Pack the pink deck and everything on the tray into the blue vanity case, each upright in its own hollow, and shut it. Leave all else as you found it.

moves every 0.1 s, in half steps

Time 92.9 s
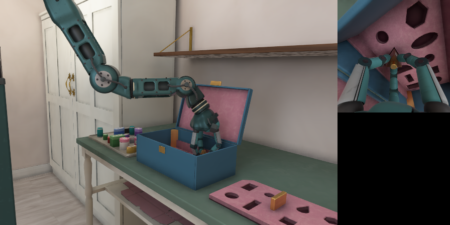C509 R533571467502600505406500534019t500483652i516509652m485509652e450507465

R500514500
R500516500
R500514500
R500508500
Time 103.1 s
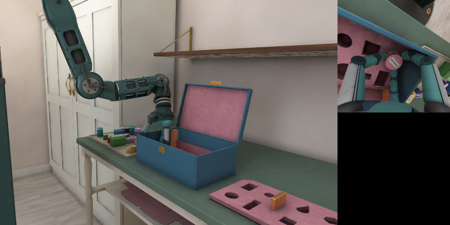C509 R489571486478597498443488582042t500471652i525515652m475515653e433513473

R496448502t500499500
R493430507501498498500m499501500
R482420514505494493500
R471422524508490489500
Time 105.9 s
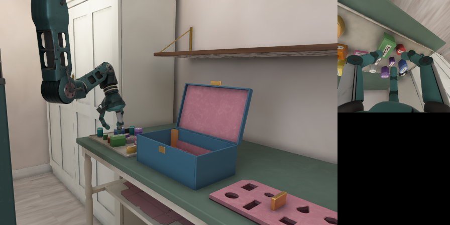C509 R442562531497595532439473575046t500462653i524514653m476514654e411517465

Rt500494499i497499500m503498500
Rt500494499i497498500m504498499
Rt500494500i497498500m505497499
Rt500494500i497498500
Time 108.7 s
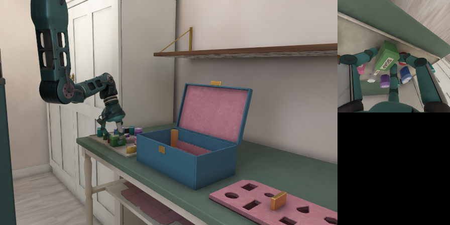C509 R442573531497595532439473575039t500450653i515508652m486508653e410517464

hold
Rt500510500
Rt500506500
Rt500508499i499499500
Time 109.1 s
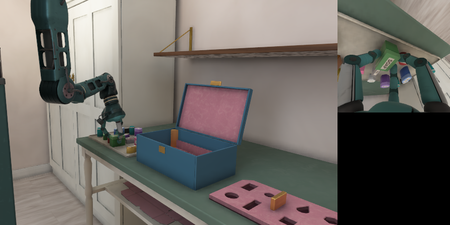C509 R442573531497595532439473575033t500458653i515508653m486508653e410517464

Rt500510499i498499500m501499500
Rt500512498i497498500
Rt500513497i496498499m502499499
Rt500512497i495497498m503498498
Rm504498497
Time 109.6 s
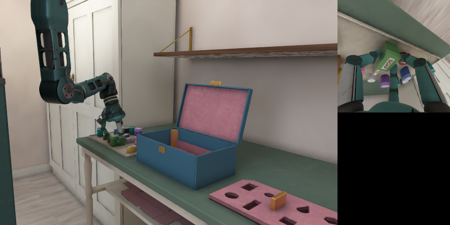C509 R442573531497595532439473575032t500461653i515508653m485508653e410517464

hold
hold
R502482501502500501500
R506464499
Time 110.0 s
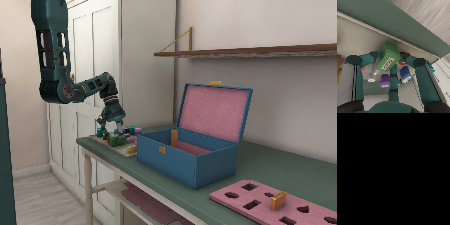C509 R442572531497595532439473575032t500461653i514508653m486508652e410517464

R520448489
R539440479
R559440468500498500500
R573444463
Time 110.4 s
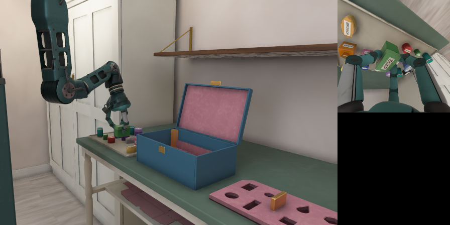C509 R450559527496594533439472574031t500461653i514508653m486508652e411517465

R581450459500498500500
R583454459
R583458459498496499500
R583460459
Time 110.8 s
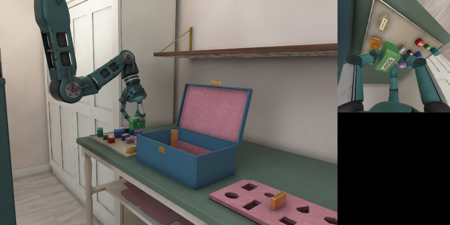C509 R468549518495594533437472573031t500461653i514508653m486508652e417516469

R584460457500496497500
R586462455
R586476455500496500500
R586498455
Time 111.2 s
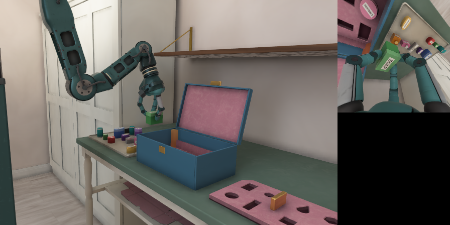C509 R486542508495594533435472571031t500461653i514508653m486508652e428514473

R577532461498498499500
R562562471
R541578480
R526580487500500497500
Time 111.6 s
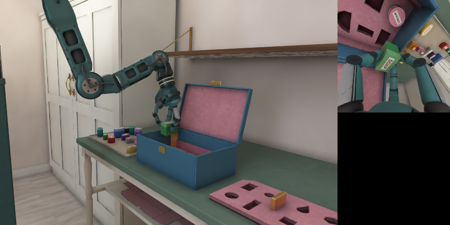C509 R500553501494595532435472570031t500461653i514508653m486508652e434513472

R512570494
R504552498
R500528500
hold
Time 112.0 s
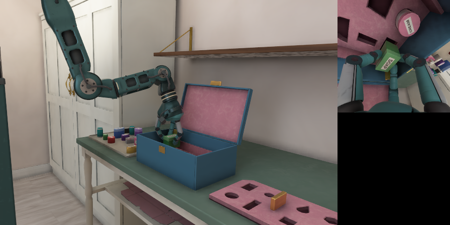C509 R502564500495595532434473570031t500461653i514508653m486508652e433513471

hold
hold
R498506503
R495510507497500500500
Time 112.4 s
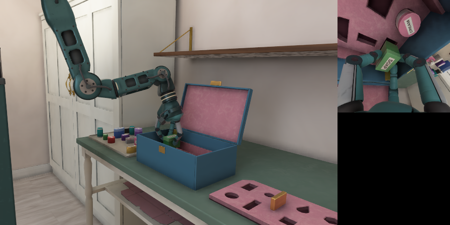C509 R502565501495595532434473570031t500461653i514508653m486508652e432513471

R494510505
R498508503497500500500
R496510502t500501499i499500499m500500501
R498510503t500502498
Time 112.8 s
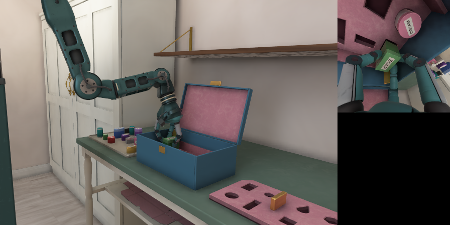C509 R502567501495595530434474571032t500460653i514508653m486508652e432513471

R498510503
R499510502t500506497i499499498
R499512502t500508497
R497516500t500509498
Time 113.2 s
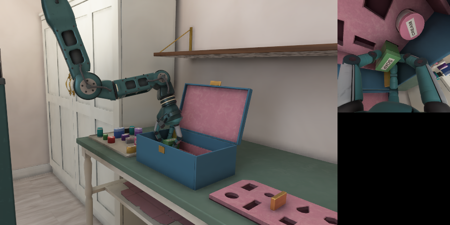C509 R502569501495595530434474571032t500460651i514508652m486508653e432513471

R497516500
R497520500t500501502i499500501
R497520500t500503502
Rt500503503
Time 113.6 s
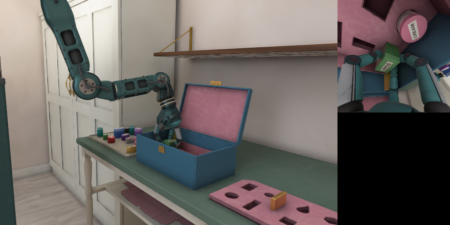C509 R501571501495595531434474571032t500460653i514508652m486508653e432513471

Rt500505502
Rt500505500
Rt500506498
R497496500
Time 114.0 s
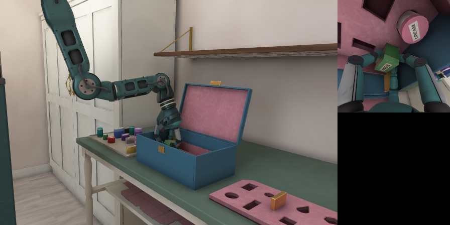C509 R502571501495595531434474571032t500461655i514508652m486508653e432514471

R499488502
R499484502
R499482502t500501498
R500486500t500499497
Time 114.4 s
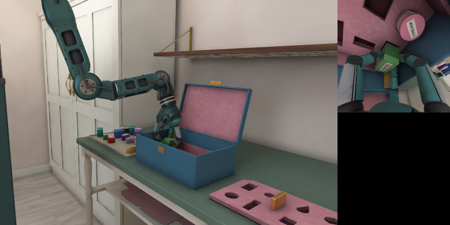C509 R501568501495595530434474571032t500460654i514508653m486508653e432514471

Rt500498497i499500500
Rt500501497
Rt500505499i500500501
R500498500t500507501
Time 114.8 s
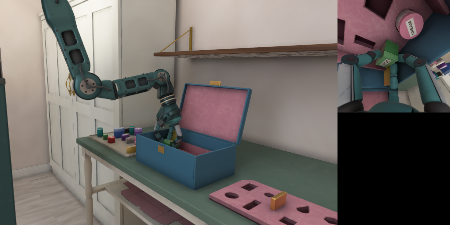C509 R501568501494595530434474571032t500459650i514508653m486508653e432513471

R500484500t500504502
R501468498501500498500t500502502i499499500
R503458495504500491500i497498499
R505458489504500483500i497498499
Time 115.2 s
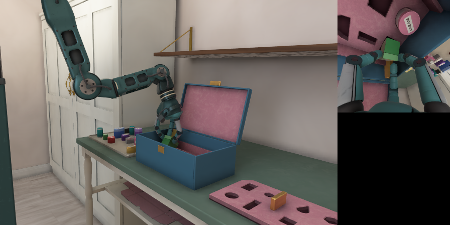C509 R502563501496595531434474571032t500461653i515509654m486508653e431514471

R506474487506502475500i498499500
R508492486506502470500i500500501
R508512486508502471500t500501500
R508526489506502475500
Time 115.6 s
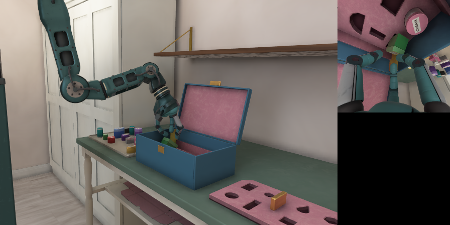C509 R504559498516592536430485570030t500462653i514508655m486508653e422516467

R505536493504502483500
R502538497
R500528497
Ri504502502
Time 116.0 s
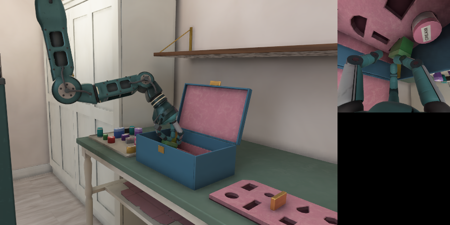C509 R505565497524589538430489571024t500463653i506503651m486508653e418516465

hold
hold
R498498496496504502500t500508499i524514502m488507499
R499486494495508504500t500502499i534519501m484510499
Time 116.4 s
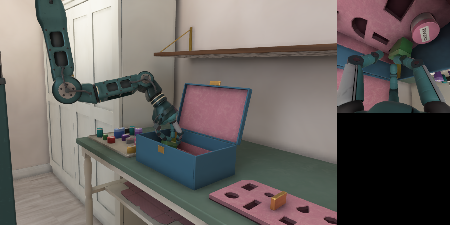C509 R505564497524590536432490572028t500466653i511506650m482511652e418517465

R500482490494516508500t500495499i536521500m480512500
R499490487492522511500t500486500i542524497m481511500
R499496487488528514500t500483500i541524495m482510500
R499500487487530515500t500487500i535520494m487508500
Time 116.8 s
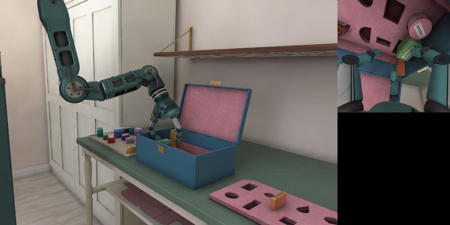C509 R505561494522594526446490583086t500452653i551530647m459523652e422516467

R500504486488532516500i526515496
R502506484488532516500i511506500
R499502487488532516500i504502502
R498498489488534516500i498499503
